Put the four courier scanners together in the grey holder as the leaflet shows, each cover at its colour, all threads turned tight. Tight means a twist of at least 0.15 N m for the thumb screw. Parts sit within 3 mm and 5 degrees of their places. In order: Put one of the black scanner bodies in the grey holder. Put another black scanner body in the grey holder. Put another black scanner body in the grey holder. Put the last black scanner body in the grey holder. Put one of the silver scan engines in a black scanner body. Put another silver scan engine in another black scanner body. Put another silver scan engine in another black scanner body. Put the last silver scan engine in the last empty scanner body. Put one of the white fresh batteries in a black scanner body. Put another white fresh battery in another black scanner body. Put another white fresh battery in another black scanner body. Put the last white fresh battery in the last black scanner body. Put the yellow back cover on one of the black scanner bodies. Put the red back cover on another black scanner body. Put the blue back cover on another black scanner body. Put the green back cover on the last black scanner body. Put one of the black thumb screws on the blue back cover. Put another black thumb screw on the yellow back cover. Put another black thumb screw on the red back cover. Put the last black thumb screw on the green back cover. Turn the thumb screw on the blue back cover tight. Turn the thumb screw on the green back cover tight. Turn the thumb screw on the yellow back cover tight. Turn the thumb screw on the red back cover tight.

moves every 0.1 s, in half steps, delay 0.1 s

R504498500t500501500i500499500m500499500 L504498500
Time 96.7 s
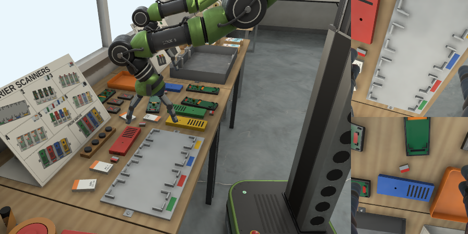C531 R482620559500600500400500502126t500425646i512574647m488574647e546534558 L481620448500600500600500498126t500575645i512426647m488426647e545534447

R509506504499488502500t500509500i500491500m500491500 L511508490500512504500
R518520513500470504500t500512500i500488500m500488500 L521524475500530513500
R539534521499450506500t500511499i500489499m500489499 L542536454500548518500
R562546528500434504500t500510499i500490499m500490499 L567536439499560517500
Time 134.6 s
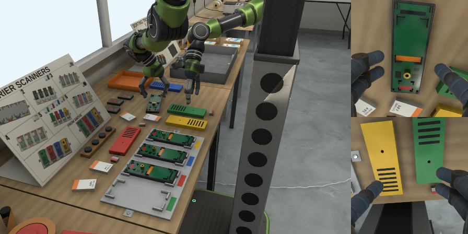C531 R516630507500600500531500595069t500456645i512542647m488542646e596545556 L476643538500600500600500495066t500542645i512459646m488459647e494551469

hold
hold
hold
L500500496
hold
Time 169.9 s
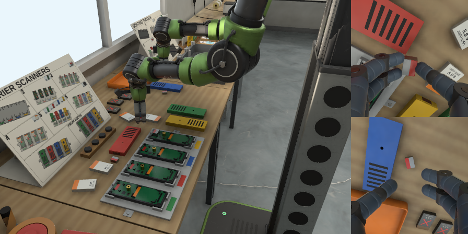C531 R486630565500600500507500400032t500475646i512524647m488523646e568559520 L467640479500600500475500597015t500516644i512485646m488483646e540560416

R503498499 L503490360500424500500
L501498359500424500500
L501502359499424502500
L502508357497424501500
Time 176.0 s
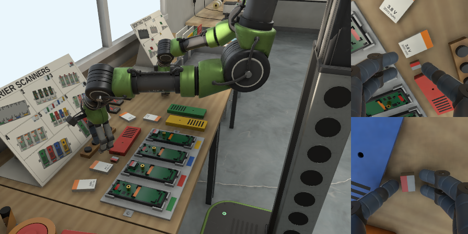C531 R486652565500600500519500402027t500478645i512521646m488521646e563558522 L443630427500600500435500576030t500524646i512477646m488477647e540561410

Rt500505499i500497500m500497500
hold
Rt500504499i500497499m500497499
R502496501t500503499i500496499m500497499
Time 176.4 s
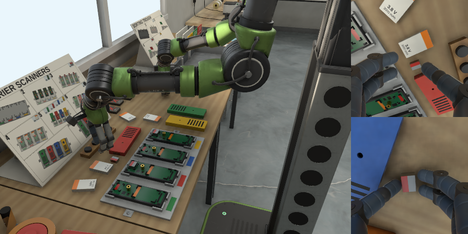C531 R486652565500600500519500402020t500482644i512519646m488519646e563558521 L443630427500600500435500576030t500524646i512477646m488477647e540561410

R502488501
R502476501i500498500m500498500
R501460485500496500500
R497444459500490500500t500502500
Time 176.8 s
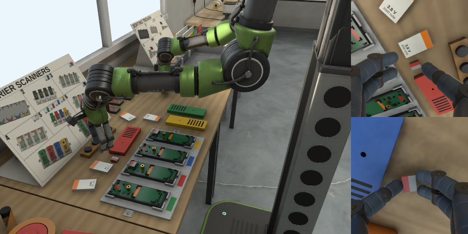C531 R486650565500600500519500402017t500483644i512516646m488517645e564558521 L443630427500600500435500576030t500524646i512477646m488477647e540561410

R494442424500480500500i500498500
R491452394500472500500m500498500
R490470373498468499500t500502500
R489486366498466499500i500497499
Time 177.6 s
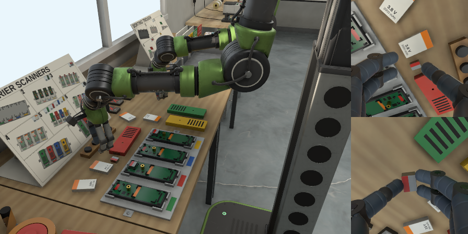C531 R482640525500600501552500415015t500484644i512516646m488516646e574560514 L443630427500600500435500576030t500524646i512477646m488477647e540561410

R488500363497464501500
R486498362497464501500
R486498362498464499500
R489500362498464499500
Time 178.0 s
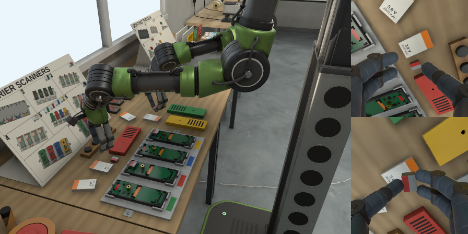C531 R479640497500600501572500431015t500484644i512516646m488516646e571560509 L443630427500600500435500576030t500524646i512477646m488477647e540561410

R486500362497464501500
R488500363497464501500
R488502363497464501500
R488508363498464499500
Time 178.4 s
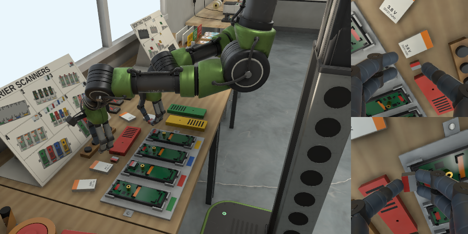C531 R476640472500600501586500449015t500484644i512516646m488516646e564558502 L443630427500600500435500576030t500524646i512477646m488477647e540561410

R490516373498468499500
R492520392498472499500
R496518420497480501500
R496508452499486502500
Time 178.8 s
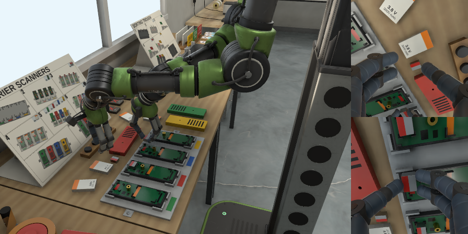C531 R474643453501600501593500464015t500484644i512516646m488516646e557554494 L443630427500600500435500576030t500524646i512477646m488477647e540561410

R500502478
hold
hold
R502498501
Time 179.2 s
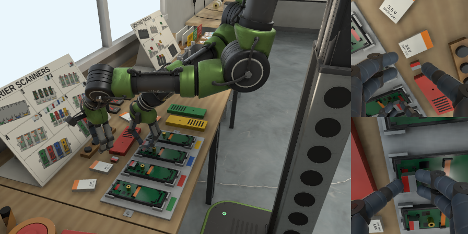C531 R474644449500600501595500468015t500484644i512516646m488516646e554552490 L443630427500600500435500576030t500524646i512477646m488477647e540561410

hold
hold
R500502500498502499500
R500506500499504497500
R500510500499504497500
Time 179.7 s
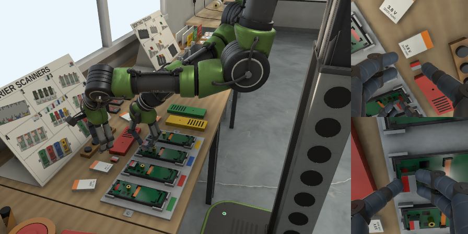C531 R474644448501600500594499467015t500484644i512516646m488516646e553552490 L443630427500600501435500576030t500524646i512477646m488477647e540561410

R502512501
R504514502500502500500
R502512501
R502506501
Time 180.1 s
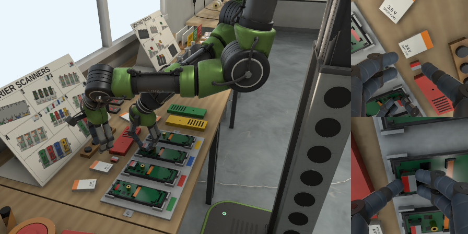C531 R474647448501600500594499466015t500484644i512516646m488516646e551551489 L443630427500600500435500576030t500524646i512477646m488477647e540561410

hold
hold
Rt500501500i500499500m500499500 Lt500501500i500498500m500499500
Rt500501500i500500501m500500501
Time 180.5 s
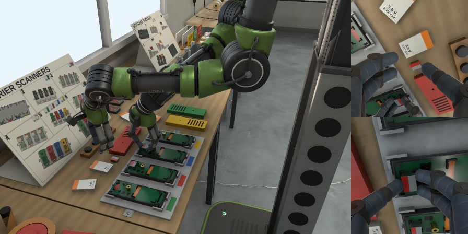C531 R474647448501600500594499466015t500484644i512516646m488516646e551551488 L443630427500600500435500576030t500524646i512477646m488477647e540561410

Rt500499500i500502500m500502500
Rt500497500i500503500m500503500
Rt500496500i500505500m500504500
R502500501t500496500i500505500m500504500
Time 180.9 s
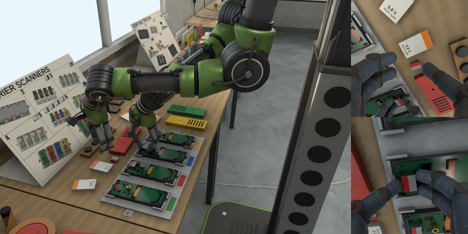C531 R474647448501600500594499466019t500482644i512517646m488518646e551551488 L443630427500600500435500576032t500525646i512475646m488476647e540561410

R502498501i500505500
R502494501
R504482500i500505501
R503468504500502500500
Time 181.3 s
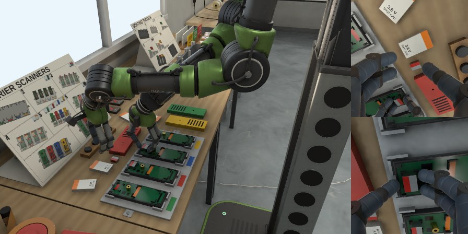C531 R473646448501600500594499466026t500478645i512521646m488521646e551551488 L443630427500600500435500576032t500525646i512475646m488476647e540561410

R505450522500514500500
R508438548500528500500t500498500m500501500 L503500504500498500500
R513436579500546500500 L509510513502488501500
R516442601500560500500t500498501m500502501 L517522524501474503500
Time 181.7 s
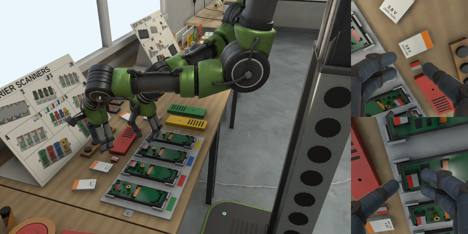C531 R474636456501600499588499452029t500477645i512523646m488522646e557555494 L443630428500600501433499575032t500525646i512475646m488476647e540561410

R517456612502568501500 L527542537502456505500
R517470617502572501500m500501500 L529556545504444506500
R517484617502572501500 L529558545504444506500
R516492614503570499500 L523548540504454506500
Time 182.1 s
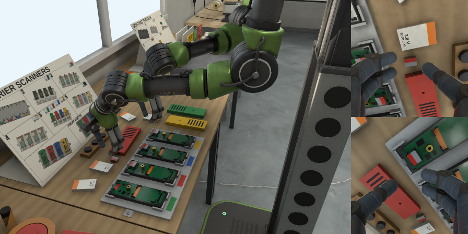C531 R477630476500600499559499419031t500476645i512523646m488523646e563558502 L448640435497600502414497551032t500525646i512475646m488476647e546561410

R514498600503562499500 L518528528504470506500
R511500583503552499500 L509512518502482505500
R509500555503534499500 L505502507
R505498531502520501500
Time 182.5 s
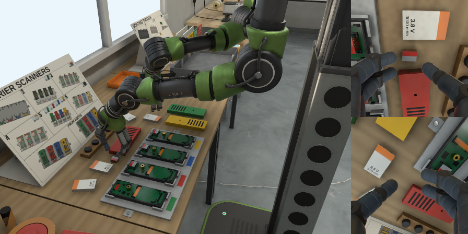C531 R479630491500600499531499405031t500476645i512523646m488523646e564558505 L450643438494600503408494538032t500525646i512475646m488476647e548561409

hold
hold
R502500501
hold
hold
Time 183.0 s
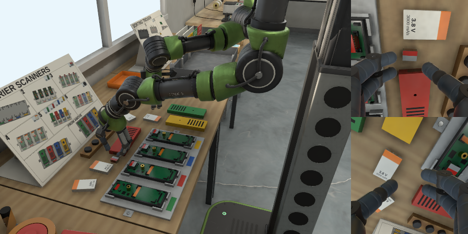C531 R480630493500600500526500403031t500476645i512523646m488523646e564558506 L450643438494600503408493538032t500525646i512475646m488476647e549561409

R502498501
hold
hold
R504498502
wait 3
L502508501
L499518502500498500500
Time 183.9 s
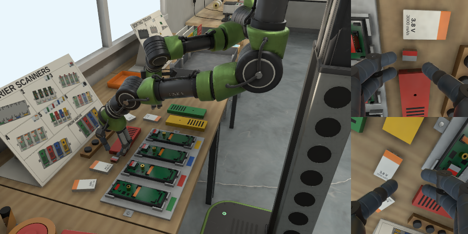C531 R480630493500600500526500403031t500476645i512523646m488523646e564558506 L450644438494600503408493538032t500525646i512475646m488476647e548561409

L499528502
L499534502
L500534500
L500528500
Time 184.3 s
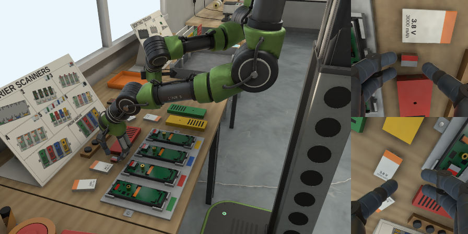C531 R480630493500600500526500403031t500476645i512523646m488523646e564558506 L449650439494600502407494537032t500525646i512475646m488476647e546561410

L502518501
L502510501
hold
hold
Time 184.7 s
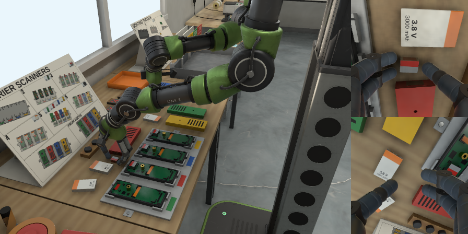C531 R480630493500600500526500403031t500476645i512523646m488523646e564558506 L449652439494600503407494537032t500525646i512476646m488476646e544561410

hold
Li500500501
hold
Lt500495500i500503501m500503501
L502502501500500500500i500505500m500504500
Lt500495500m500505500
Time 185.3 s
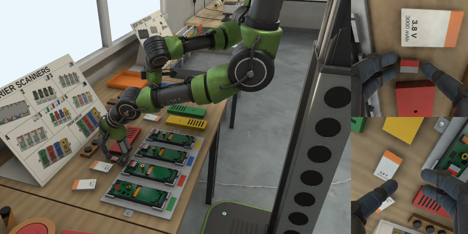C531 R480630493500600500526500403031t500476645i512523646m488523646e564558506 L449652439494600502407494537029t500523646i512476647m488477647e544561411

Lt500499500i500501500m500501500
Lt500496498i500503499m500503499
Lt500494498i500504499m500505499
hold
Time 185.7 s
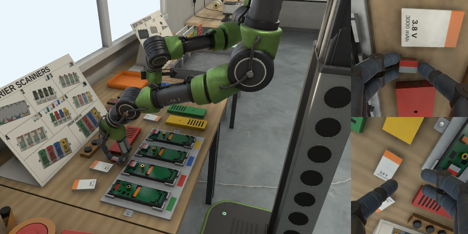C531 R480630493500600500526500403031t500476645i512523646m488523646e564558506 L449652439495600502407494537022t500519645i512479646m488480646e544561411

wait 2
L502500501i500504499
L502496501
L502484501
L504468497500502500500
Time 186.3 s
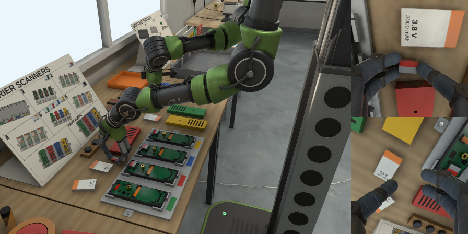C531 R480630493500600500526500403031t500476645i512523646m488523646e564558506 L449652439495600502407494537020t500518645i512480646m488481646e544561411

L511450477501514498500
L524440449500530496500
L536444420498546495500
L545456402497556496500
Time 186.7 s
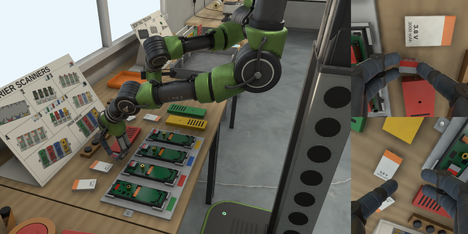C531 R480630494500600500526500403031t500476645i512523646m488523646e564558506 L451645435496600503410495544020t500518645i512480646m488481646e549561409

L550474391497560496500
L553488388498564499500
L554498386498564499500
L555500385500564500500
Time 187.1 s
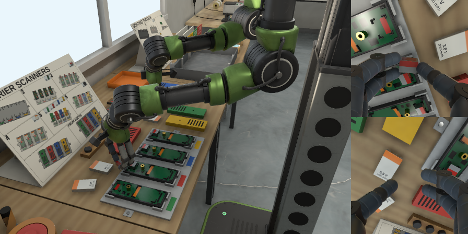C531 R480630493500600500526500403031t500476645i512523646m488523646e564558506 L459639416499600503432497573020t500518645i512480646m488481646e555561410

L553500384500564500500
L554502382500566500500
L554512382499566497500
L552524381499564497500
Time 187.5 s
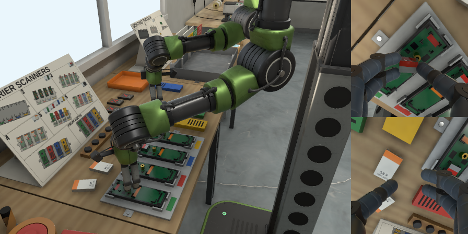C531 R480630493500600500526500403031t500476645i512523646m488523646e564558506 L470639392498600504472496596020t500518645i512480646m488481646e549561409

L545534393499558497500
L535538408499550497500
L520530434502538496500
L507516457504528497500
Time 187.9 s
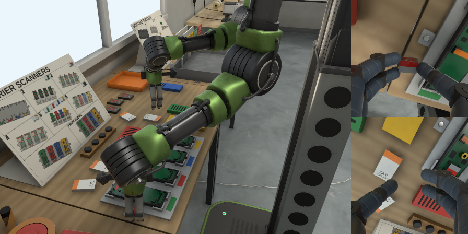C531 R480630493500600500526500403031t500476645i512523646m488523646e564558506 L476644375499600505503495600020t500518645i512480646m488481646e542561404

L502506477
hold
L503500499499502497500
hold
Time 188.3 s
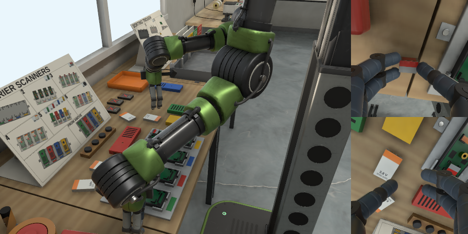C531 R480630493500600500526500403031t500476645i512523646m488523646e564558506 L477647370501600507515493599020t500518645i512480646m488481646e536560399

L502498501
hold
L502506501499500502500
L504514502497500501500
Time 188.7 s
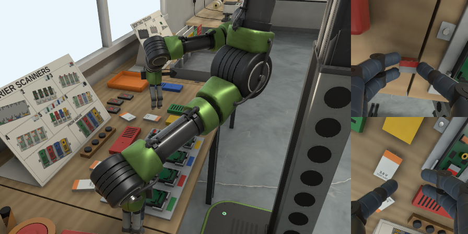C531 R480630493500600500526500403031t500476645i512523646m488523646e564558506 L477647370502600507515493599020t500518645i512480646m488481646e536559398

L504522502
L504524502
L502518501
L502510501
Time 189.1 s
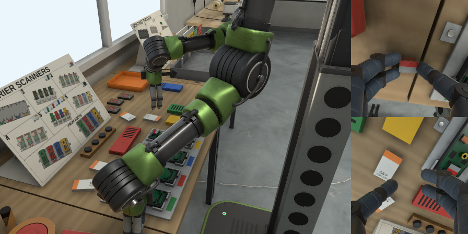C531 R480630493500600500526500403031t500476645i512523646m488523646e564558506 L477652370502600506516494599020t500518645i512480646m488481646e535559398

hold
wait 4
L503498504
hold
hold
